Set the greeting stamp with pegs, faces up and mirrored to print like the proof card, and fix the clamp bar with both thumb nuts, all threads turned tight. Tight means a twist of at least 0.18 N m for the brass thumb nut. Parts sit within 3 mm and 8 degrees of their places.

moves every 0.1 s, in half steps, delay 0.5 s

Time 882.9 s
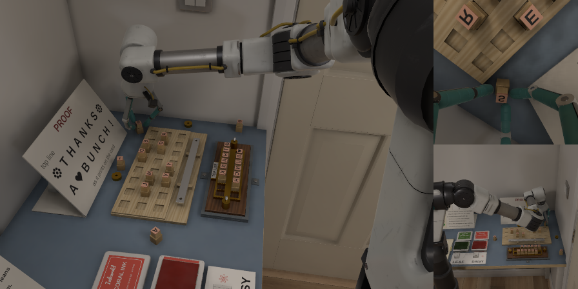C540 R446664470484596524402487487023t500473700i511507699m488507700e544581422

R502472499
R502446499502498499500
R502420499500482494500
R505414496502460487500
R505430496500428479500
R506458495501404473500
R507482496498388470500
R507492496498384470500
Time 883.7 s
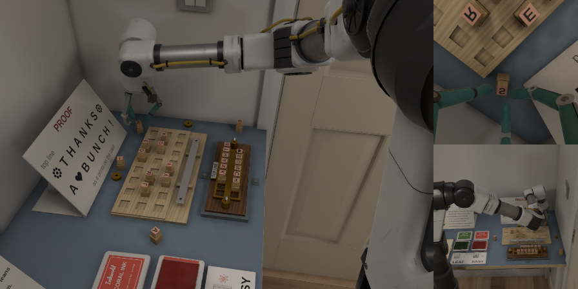C540 R446658470485596524402488485023t500473700i511507699m488507700e545578424

R507494496496380474500
R507494496496380477500
R507496496493380480500
R507498496490382482500
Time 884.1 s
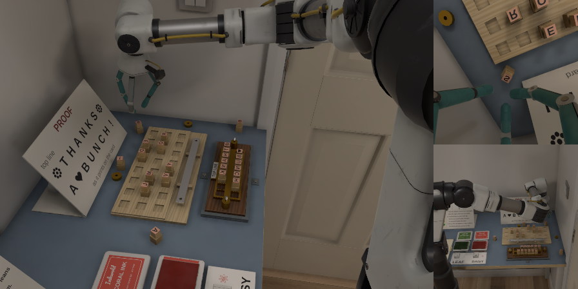C540 R447649469488598517422501438023t500473700i511507699m488507700e544565430

R507512496490386485500
R506528495490398488500
R506544495494428492500
R503546495496462498500
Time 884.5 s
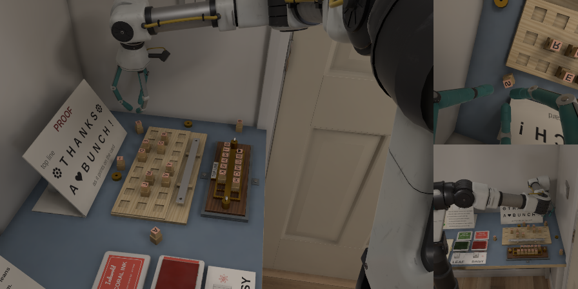C540 R448649469493599509475507404023t500473700i511507699m488507700e540559432

R503532497
hold
hold
R505498496
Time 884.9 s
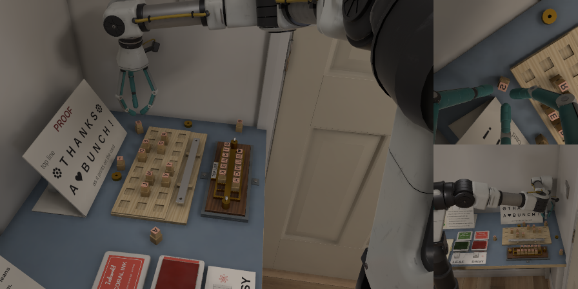C540 R449652468499600500540501408023t500473700i511507699m488507700e534560431

hold
hold
R505508496502500499500
R505520496
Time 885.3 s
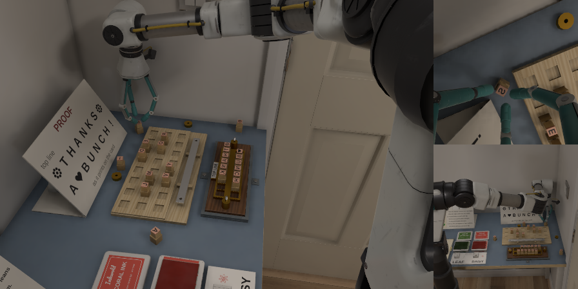C540 R449658468499600499549499413023t500473700i511507699m488507700e532564429

R506530495502498499500
R505530496
R505520496
hold
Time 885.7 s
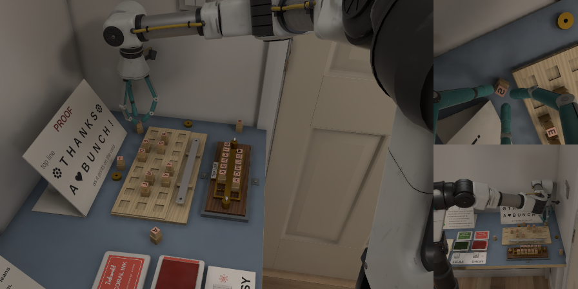C540 R449658468499600499549500413023t500473700i511507699m488507700e532564429

hold
hold
Rt500509500i494497500m506496500
hold
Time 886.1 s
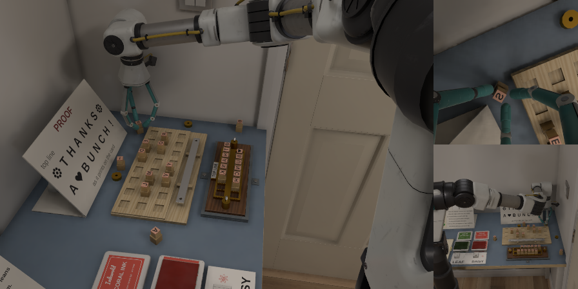C540 R450664467500600500550500413023t500473700i511507699m488507700e531567428

hold
Rt500505500i497497500m503498500
Rt500507499i496496500m504497499
Rt500510498i495494499m506496498
Rt500511496i495493498m506494497
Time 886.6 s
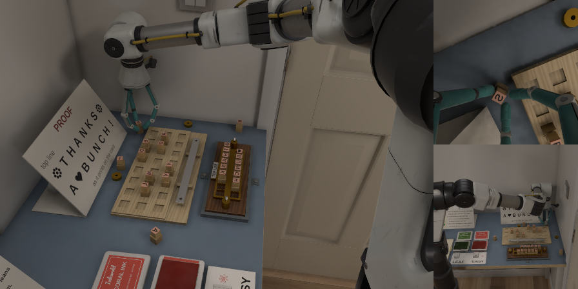C540 R450665467500600500550500413013t500479700i508505700m492505700e530567428

Rt500512496i495491497m506493497
Rt500513495i494490495m506491496
hold
hold
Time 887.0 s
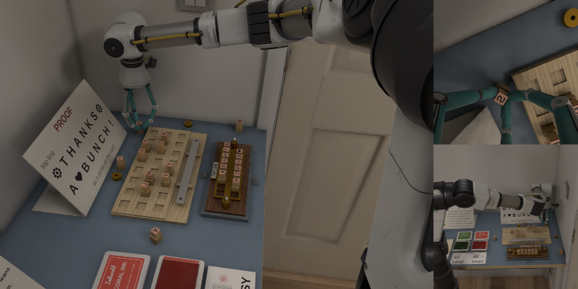C540 R450664467500600500550500413011t500481700i506505701m494505700e531567428

hold
hold
R503472497
R503446497
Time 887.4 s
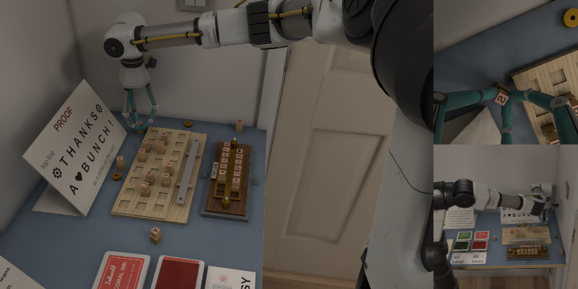C540 R450665467500600500550500413009t500481699i506504700m495504700e530567428

R503416500
R505404496
R503406497
R505422496
R503450497
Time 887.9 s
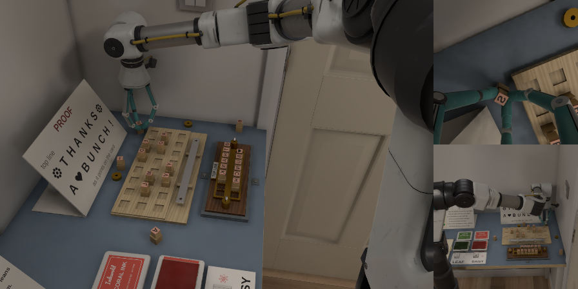C540 R449663467500600500550500413009t500481699i506504700m495504699e531565429

hold
hold
hold
hold
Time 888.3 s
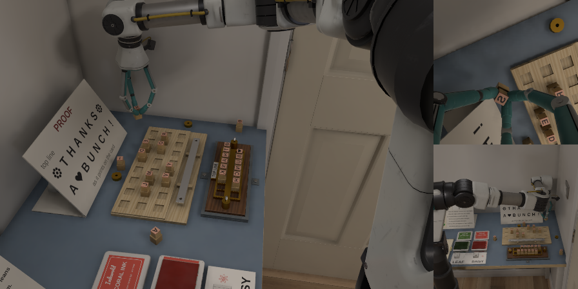C540 R449649467500600500550500413009t500481699i506504700m495504699e534558432

R509496482
R514496467
R520496446
R524496432
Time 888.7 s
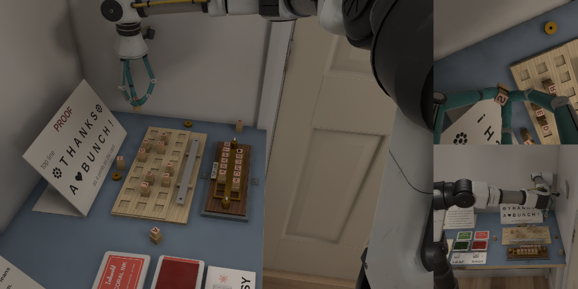C540 R449643467500600500550500413009t500481699i506504700m495504699e535555433

R524496435e525464511
R519496448
R513498468
hold
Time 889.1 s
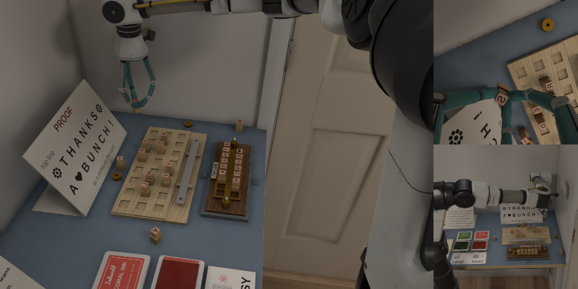C540 R450643464500600500550500413009t500481699i506504700m495504699e536553434

hold
hold
hold
hold
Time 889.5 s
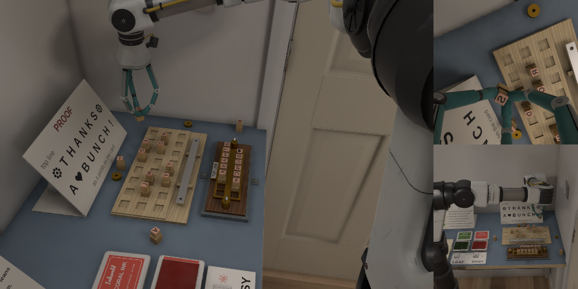C540 R453643454500600501550500413009t500481699i506504700m495504699e541545436

R503496497
R502496496
R498496494 B500500498
R494496492501498502500 B500500496
R488496489 B500500494
R484496485 B499500493
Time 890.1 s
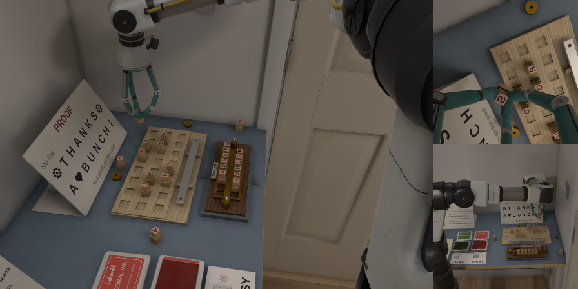C540 R454644453500600500550500413009t500481699i506504700m495504699e541544436

R479496481500496500500 B499500491
R475496479500494500500 B499500489
R468496477500494500500 B499500488
R462498474500494500500 B499500487
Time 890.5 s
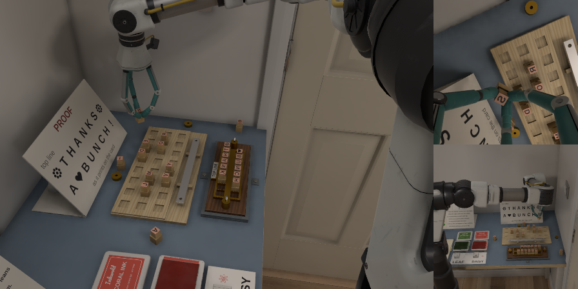C540 R454643453500600500550500413009t500481699i506504700m495504699e542546436

R460496471501494502500 B499500485
R456496469501492502500 B499500483
R454496468501492502500 B499500482
R449496465500490500500 B499500481
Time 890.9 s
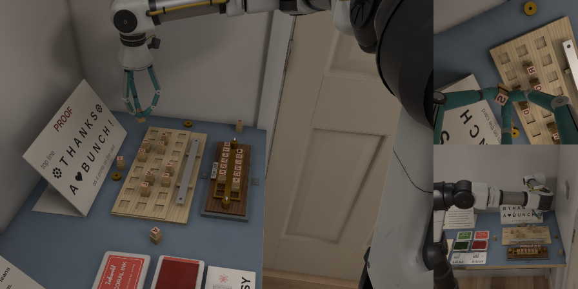C540 R454643453500600500549500413009t500481699i506504700m495504699e544554434

R446498462500490500500 B498500480
R441496461500490500500 B498500479
R441496461501490502500 B498500479
R438496458500490500500 B499500478
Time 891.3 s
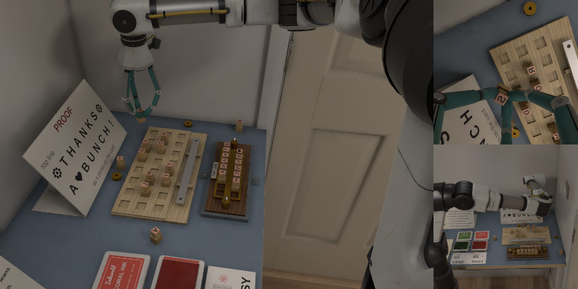C540 R455643454499600500549501413009t500481699i506504700m495504699e545561432

R435498458500488500500 B498500477
R433496455500488500500 B498500476
R433496455501488502500 B498500475
R433496452501488502500 B499500475
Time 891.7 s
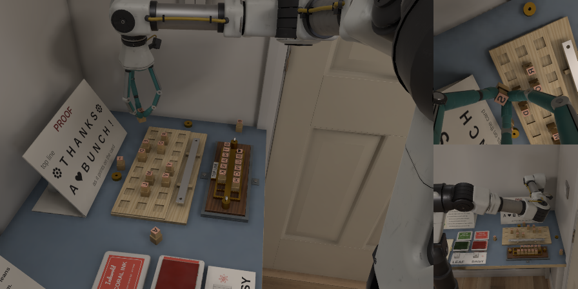C540 R455643454500600500549500413009t500481699i506504700m495504699e545566429

R430498452501488502500 B498500475
R429496453501488502500 B498500475
R430496452500488500500 B498500475
R431496453500488500500 B498500475
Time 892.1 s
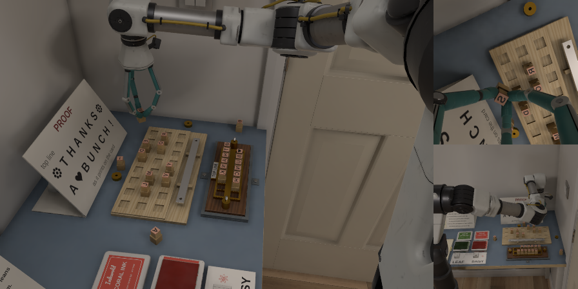C540 R455643454500600500549500413009t500481699i506504700m495504699e543572425

R429498453500488500500 B498500475
R431496453501488502500 B498500475
R433496455503488500500 B498500476
R434496456503488500500 B498500476
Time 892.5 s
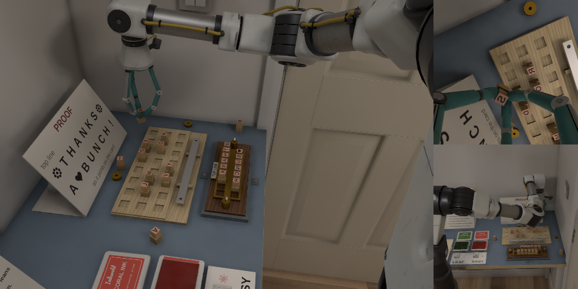C540 R455643454499600500549500413009t500481699i506504700m495504699e543574423

R434496456500490500500 B499500477
R438496458500490500500 B499500478
R439496460500490500500 B498500479
R444496461501490502500 B498500479
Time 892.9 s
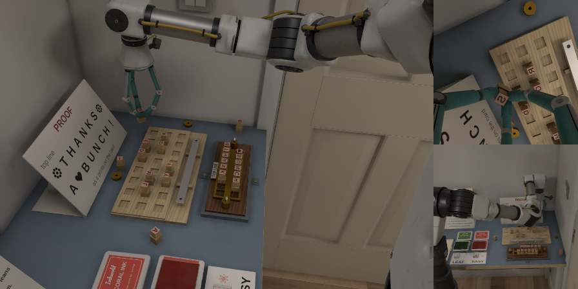C540 R455644454500600500549500413009t500481699i506504700m495504699e541575418

R446494462501490502500 B499500480
R449498465501490502500 B499500482
R449496467500492500500 B499500483
R456496469500492500500 B499500484
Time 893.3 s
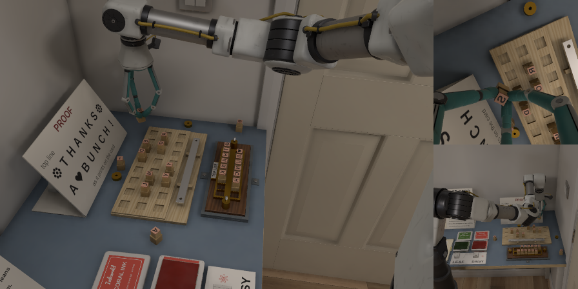C540 R454644454500600500549500413009t500481699i506504700m495504699e539575416

R460496471500494500500 B499500486
R464496473500494500500 B499499487
R469498476500494500500 B499499488
R472496479 B499500490
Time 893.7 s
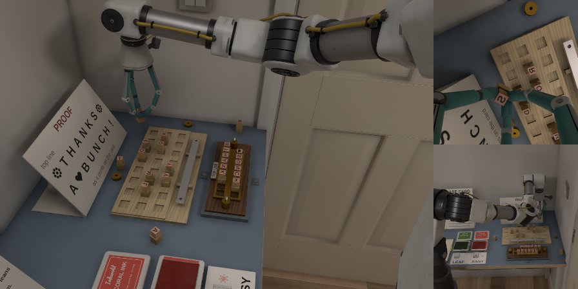C540 R454643454499600500549501413009t500481699i506504700m495504699e538574413

R477498483501496502500 B499500492
R481496484 B499500494
R486496486 B500500495
R492496491500498500500 B500500497
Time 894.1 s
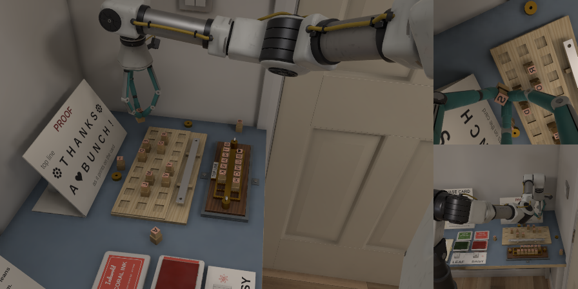C540 R454643454500600500549500413009t500481699i506504700m495504699e537573411

R495496494
hold
hold
R517496483502492499500
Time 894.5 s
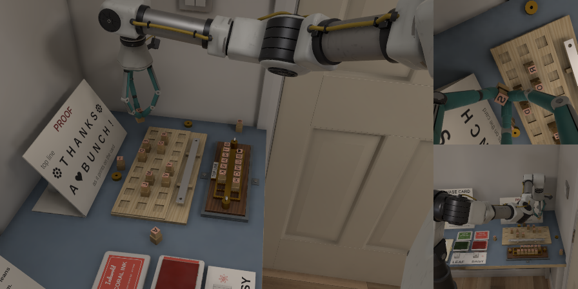C540 R454643453499600500549501413009t500481699i506504700m495504699e536572409

R538496468502484496500
R568496445502470493500
R591498425502460490500
R607498409502452487500
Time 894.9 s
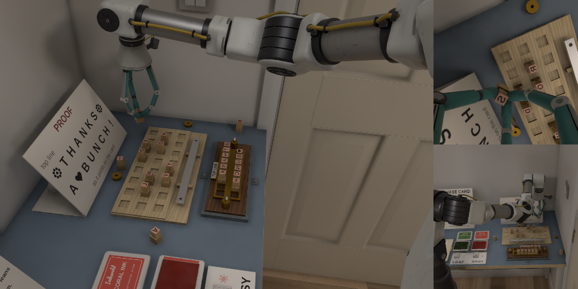C540 R454643453499600500549500413009t500481699i506504700m495504699e535571409

R614498403501448486500
R617496400500446484500e608498532
R617496400499446483500e603468541
R619498399497446481500e595454540
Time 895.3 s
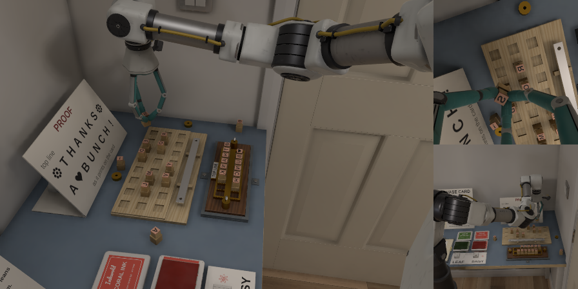C540 R461643447502600502559500419009t500481699i506504700m495504699e543575411

R619500399496446480500e584458531
R616506402494448481500e573458527
R607514409494452481500e564468519
R581534431496464485500
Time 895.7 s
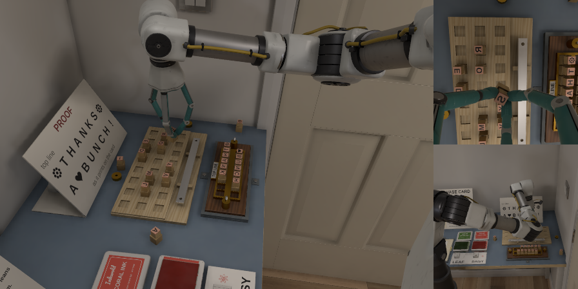C540 R481643431508599506581497442009t500481699i506504700m495504699e563580415

R551552455495478491500
R523560478496490495500
R509554492
R502534496
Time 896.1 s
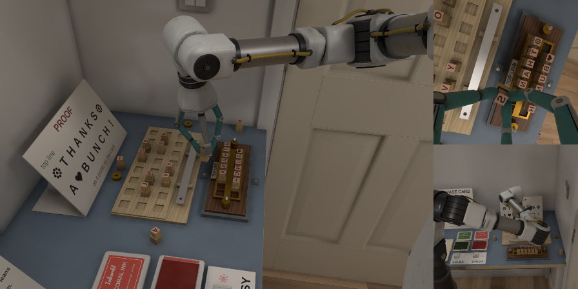C540 R502644415516598509595487471009t500481699i506504700m495504699e579573421

R502516496
hold
hold
hold
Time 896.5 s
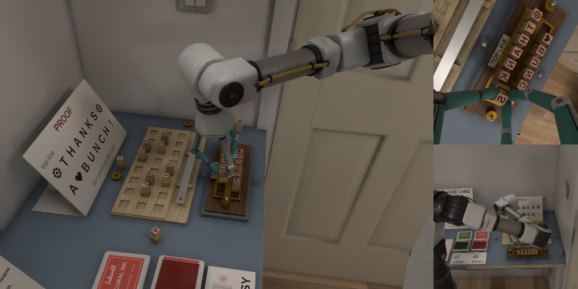C540 R511654408520597509597481484009t500481699i506504700m495504699e585573421

R496500501501498502500
R491502505
R493504504
R496504501
R499504498
